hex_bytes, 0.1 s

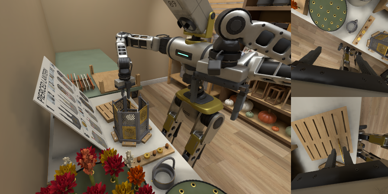R -116 457 826, 0 100 0, 81 0 59, 22. L 188 235 376, 0 100 -1, -67 1 75, 110. Base. Camera 546, 0 48 88, 100 0 0

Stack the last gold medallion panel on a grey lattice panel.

8008047FF800800800FFF800800800800800800000800800800
